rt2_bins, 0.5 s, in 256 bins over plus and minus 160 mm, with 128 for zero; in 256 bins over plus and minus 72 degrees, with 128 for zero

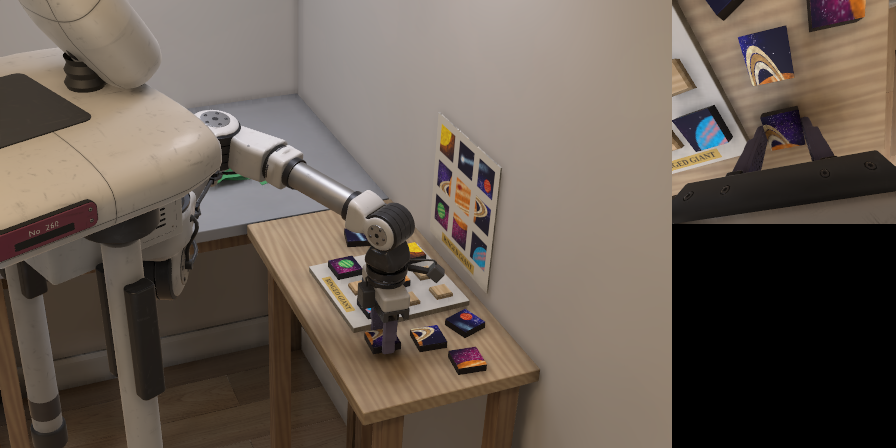R 620 -121 27, 0 1 -100, -42 -91 -1, 47. Camera -448 -1127 1126, 59 62 -51, 73 -68 2

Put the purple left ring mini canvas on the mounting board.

0 160 162 153 128 128 167 150
